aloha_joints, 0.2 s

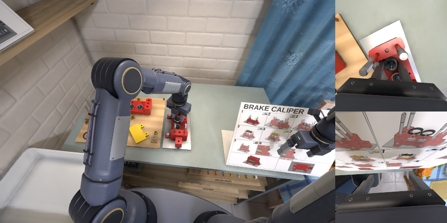R joints -23 20 -61 102 2 56 -42, 380 -419 963, 1 0 -100, 12 -99 0, 100. L joints -22 49 -6 84 -18 54 8, 518 58 881, 1 0 -100, -37 -93 0, 41. Torso joints 493. Base. Head 12 50. Camera 43 14 1503, 63 13 -77, 20 -98 0
[-0.391, 0.863, -0.104, 1.466, -0.315, 0.946, 0.137, 0.37, -0.404, 0.357, -1.070, 1.772, 0.030, 0.981, -0.740, 0.91, 0.493, 0.000, 0.000, 0.000, 0.203, 0.878]

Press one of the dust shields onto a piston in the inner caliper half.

[-0.386, 0.864, -0.105, 1.471, -0.315, 0.945, 0.134, 0.37, -0.409, 0.354, -1.072, 1.768, 0.027, 0.988, -0.737, 0.91, 0.492, 0.000, 0.000, 0.000, 0.203, 0.878]
